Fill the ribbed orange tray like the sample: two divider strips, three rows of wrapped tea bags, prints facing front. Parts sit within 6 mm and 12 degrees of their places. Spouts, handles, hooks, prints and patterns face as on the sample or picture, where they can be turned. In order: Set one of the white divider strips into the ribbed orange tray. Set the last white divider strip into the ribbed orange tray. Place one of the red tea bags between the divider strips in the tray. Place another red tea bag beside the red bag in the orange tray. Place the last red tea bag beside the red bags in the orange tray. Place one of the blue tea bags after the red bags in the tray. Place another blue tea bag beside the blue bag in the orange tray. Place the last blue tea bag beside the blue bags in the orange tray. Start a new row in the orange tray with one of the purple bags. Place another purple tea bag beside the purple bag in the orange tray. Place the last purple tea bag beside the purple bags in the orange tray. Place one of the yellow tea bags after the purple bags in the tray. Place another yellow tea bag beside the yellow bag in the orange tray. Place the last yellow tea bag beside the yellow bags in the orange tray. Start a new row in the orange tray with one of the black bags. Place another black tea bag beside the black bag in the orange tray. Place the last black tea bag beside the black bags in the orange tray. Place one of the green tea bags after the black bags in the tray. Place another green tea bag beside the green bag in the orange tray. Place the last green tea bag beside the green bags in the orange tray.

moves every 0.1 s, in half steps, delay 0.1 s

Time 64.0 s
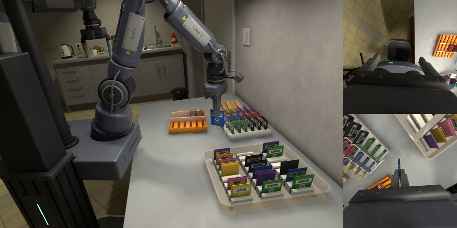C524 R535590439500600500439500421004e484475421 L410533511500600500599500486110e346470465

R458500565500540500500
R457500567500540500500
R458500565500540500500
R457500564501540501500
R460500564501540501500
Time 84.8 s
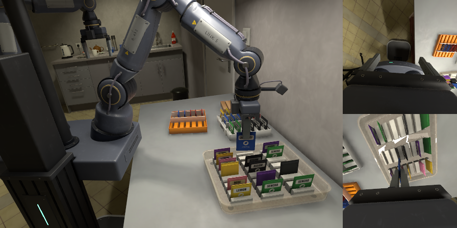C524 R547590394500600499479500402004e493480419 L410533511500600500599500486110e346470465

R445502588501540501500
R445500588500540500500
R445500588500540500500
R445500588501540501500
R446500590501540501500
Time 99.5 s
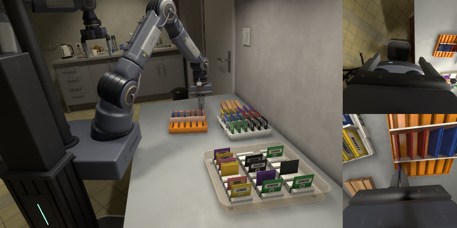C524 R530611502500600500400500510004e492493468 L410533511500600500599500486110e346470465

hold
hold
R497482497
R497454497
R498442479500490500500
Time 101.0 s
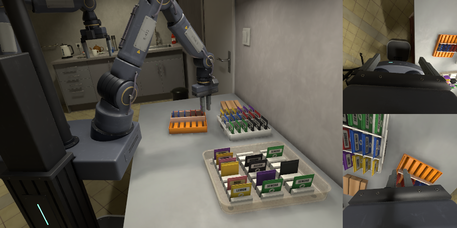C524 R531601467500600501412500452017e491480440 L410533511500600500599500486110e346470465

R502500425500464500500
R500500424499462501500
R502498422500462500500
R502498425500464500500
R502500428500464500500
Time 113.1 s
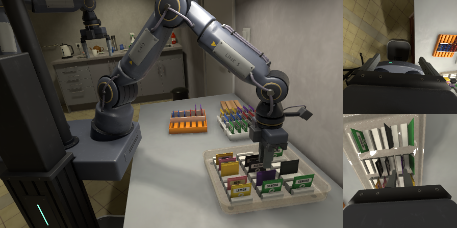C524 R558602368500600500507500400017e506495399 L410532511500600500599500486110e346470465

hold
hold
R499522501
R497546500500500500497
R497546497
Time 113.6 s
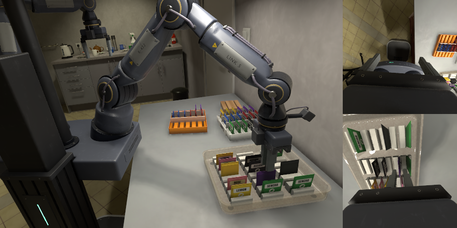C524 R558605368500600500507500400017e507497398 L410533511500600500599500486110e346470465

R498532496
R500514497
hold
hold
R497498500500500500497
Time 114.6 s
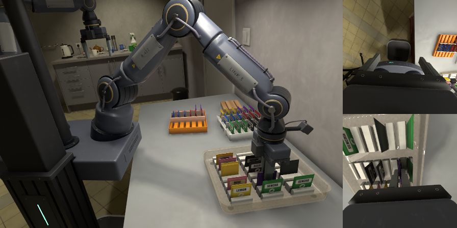C524 R558611367500600500507500400004e509500397 L410533511500600500599500486110e346470465

hold
hold
R499466499
R497432500500500500507
R495406506500498500500
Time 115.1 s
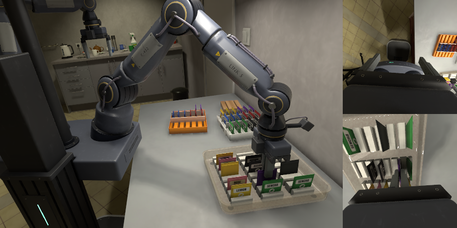C524 R559605367500600500507500400004e507496399 L410533511500600500599500486110e346470465

R491402519500494500500e467452538
R482432552500484500500e466454548
R472464589500474500500
R464488606501470501500
R463496607501468501500
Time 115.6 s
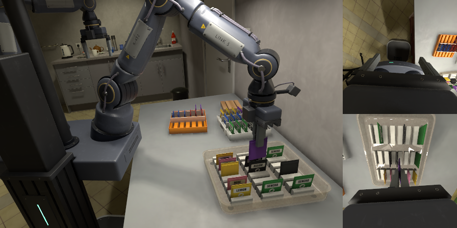C524 R553590383500600500524500403004e497484410 L410533511500600500599500486110e346470465

R461502609500468500500
R463502607500468500500
R463500607501468501500
R463500607501468501500
R463500607501468499500
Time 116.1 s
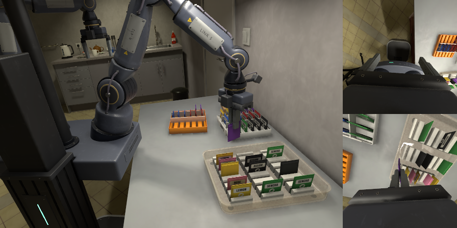C524 R544590413500600500552500414004e488477418 L410533511500600500599500486110e346470465

R463500607500468500500
R463500607500468500500
R465500604501468501500
R463502607501468501500
R461502606500468500500
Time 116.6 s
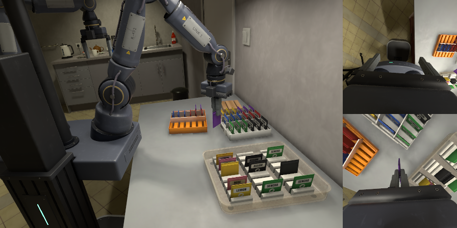C524 R535591442500600500575500434004e485475421 L410533511500600500599500486110e346470465

R461500606501468499500
R465500604503470500500
R463500607501468501500e533518514
R463500607500468500500e539522520
R464500603500470500500
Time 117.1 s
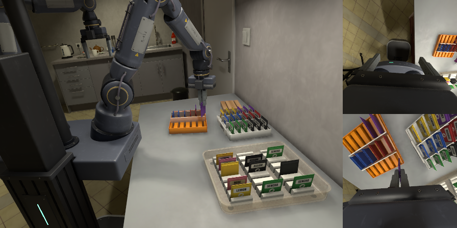C524 R526591471500600499591500458004e492479425 L410533511500600500599500486110e346470465

R463500607501468501500
R463500605503468500500
R462500602501468499500
R468500587500474500500
R475500567500480500500
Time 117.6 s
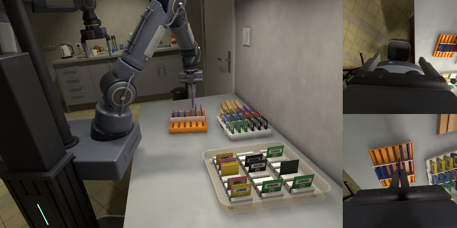C524 R517592499500600499599500486004e501487438 L410533511500600500599500486110e346470465

R486498536
R493498510501496499500
hold
hold
hold
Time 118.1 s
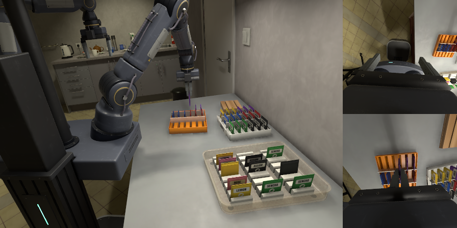C524 R515592504500600500600500491004e502488441 L410533511500600500599500486110e346470465

hold
R499514499
R500530497
R499538499
R499536499e520522511
R497532494
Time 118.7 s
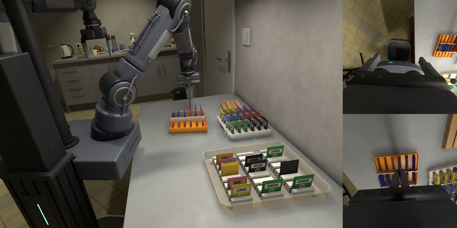C524 R516599504500600500600500491004e506492443 L410533511500600500599500486110e346470465

R497528492
R497526494
R497526497
R499526499
R499524499
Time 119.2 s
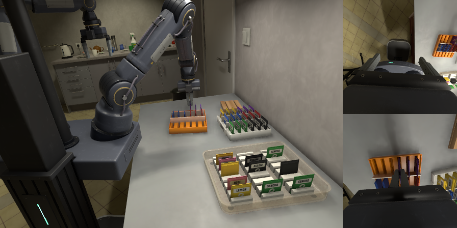C524 R516607503500600500600500490004e508495446 L410533511500600500599500486110e346470465

R499518499
R499512499
hold
hold
hold
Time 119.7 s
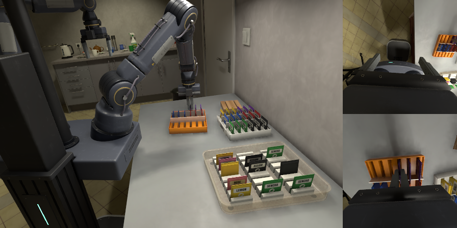C524 R516611503500600500600500491004e509497447 L410533511500600500599500486110e346470465

hold
R499498499500500500513
hold
hold
hold
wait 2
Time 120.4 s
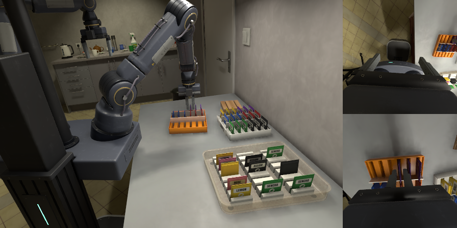C524 R516611503500600500600500491017e509497447 L410533511500600500599500486110e346470465

R497492497
R498468496500502500500
R500444486500506500500
R507448452500518500500
R514466415500530500500
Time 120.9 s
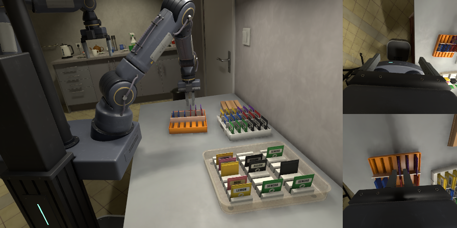C524 R516602499500600500599500485017e505491441 L410533511500600500599500486110e346470465

R518484393500538500500
R516496392500538500500
R516500395500538500500
R516500398500538500500
R518500393500540500500
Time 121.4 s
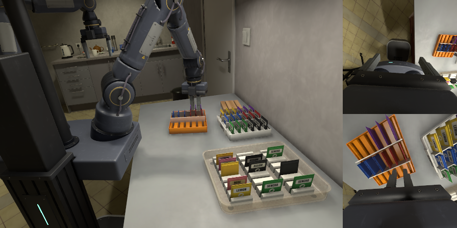C524 R521601470500600500587500451017e496481428 L410533511500600500599500486110e346470465

R516500395500538500500
R516500392500538500500
R516500395500538500500
R519500395500538500500
R518500396499538501500
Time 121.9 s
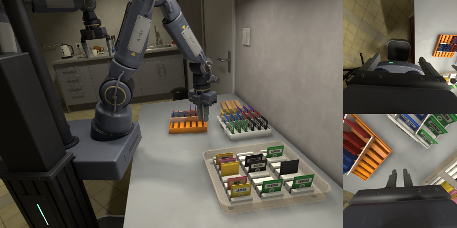C524 R526601442500600501564501423017e489477422 L410533511500600500599500486110e346470465

R516500395499538501500
R518500393499540499500
R518500393499540499500e502504480
R518500396500538500500
R516500395500536500500
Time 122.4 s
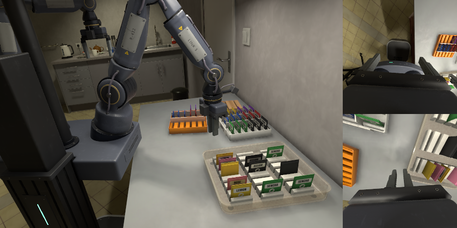C524 R531602414500600500532500405017e489477417 L410533511500600500599500486110e346470465

R518500396499536499500
R514500415500532500500
R509500435500524500500
R503500462499514499500
R500498489
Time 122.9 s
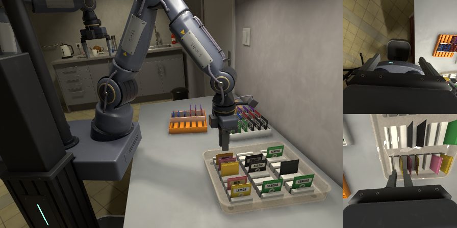C524 R534602394500600500508500400017e492480413 L410533511500600500599500486110e346470465

R499498499
hold
R499502499
R497522500
R497542500500500500497
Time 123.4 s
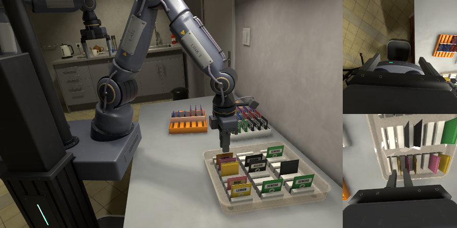C524 R534604394500600500507500400017e494481412 L410533511500600500599500486110e346470465

R499544501
R499532501
R497514503
hold
hold
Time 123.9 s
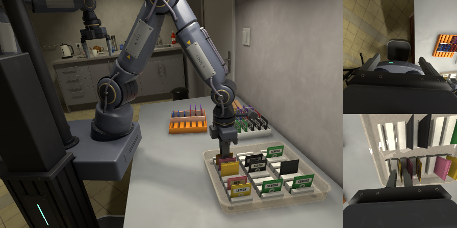C524 R534612394500600500507500400017e498485410 L410533511500600500599500486110e346470465

hold
R499498499500500500497
hold
R499498499500500500497
hold
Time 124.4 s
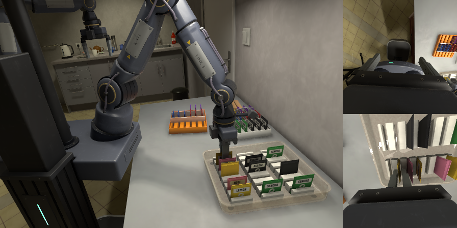C524 R534611394500600500507500400008e498485410 L410533511500600500599500486110e346470465

R499500499500500500497
hold
hold
hold
hold
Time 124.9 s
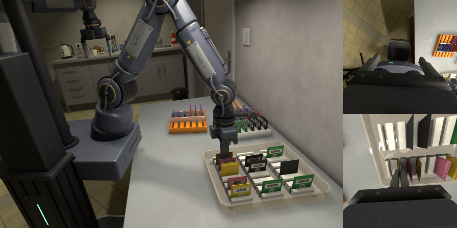C524 R534611394500600500507500400004e498485410 L410533511500600500599500486110e346470465

R497466500500500500507
R497432500
R496406504501502499500
R493402516501508499500
R486430544500520500500
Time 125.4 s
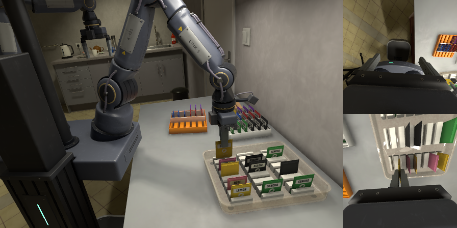C524 R534594396501600500505500400004e486476416 L410533511500600500599500486110e346470465

R481466573501532501500
R477490586501538501500
R476498587500540500500
R477502586500540500500
R477500586501540501500
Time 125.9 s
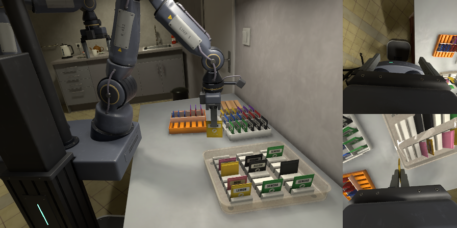C524 R529590418500600499472500404004e478472421 L410533511500600500599500486110e346470465

R477500586503540500500
R476500584501540499500
R475500586500542500500
R476502584500540500500
R477502586500542500500
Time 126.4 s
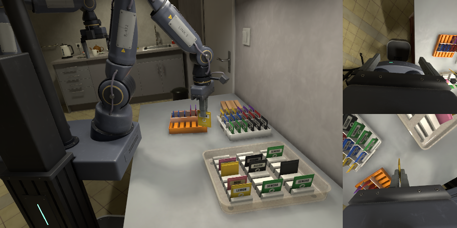C524 R523591441500600499439499420004e477472421 L410533511500600500599500486110e346470465

R477500586501542499500
R477500583503540500500
R476500584503540500500
R476500587500542500500e541518509
R477500583500540500500e544522511
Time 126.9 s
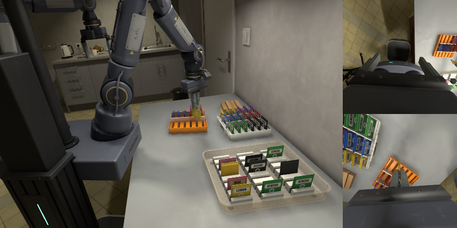C524 R518591465500600499415500448004e485475423 L410533511500600500599500486110e346470465

R477500583500540500500
R476500584503540500500
R476500587501542499500
R476500584500542500500
R476500584500540500500
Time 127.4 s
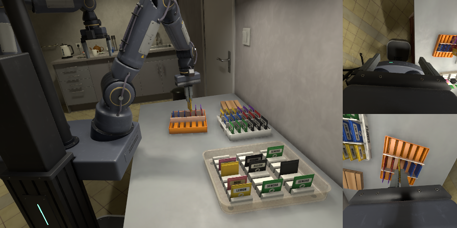C524 R512591488500600499401500483004e496482431 L410533511500600500599500486110e346470465

R477500580501538499500
R481500567501532499500e502512557
R485500551501526501500e474496560
R490498531503516500500e469490545
R495496511501506499500
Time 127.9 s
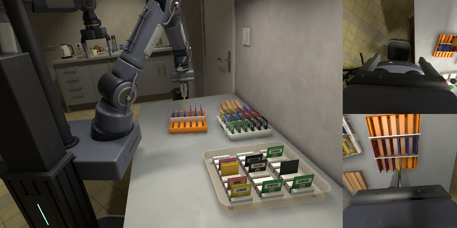C524 R508592504500600500400500509004e495483445 L410533511500600500599500486110e346470465

hold
hold
hold
hold
R497514497
R497530497
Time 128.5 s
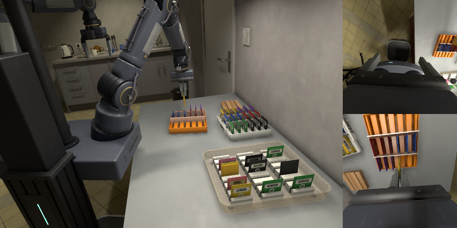C524 R508592505500600500400500510004e495484446 L410533511500600500599500486110e346470465

R499540499e505512527
R499538499e502512527
R497532494e502510521
R497526492
R498526493
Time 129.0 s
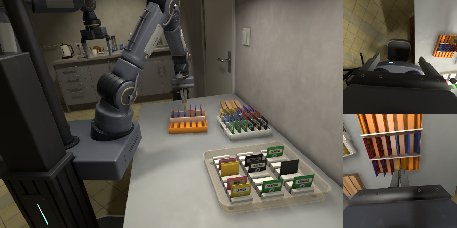C524 R508602504500600500400500510004e496487452 L410533511500600500599500486110e346470465

R498528496
R499526499
R499522499e501510520
R499518499e496506519
R497512500e496506516
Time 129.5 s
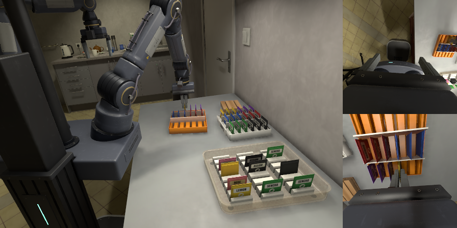C524 R508609503500600500400500510004e497489456 L410533511500600500599500486110e346470465

R499506499e497504509
hold
hold
hold
R497498500500500500513
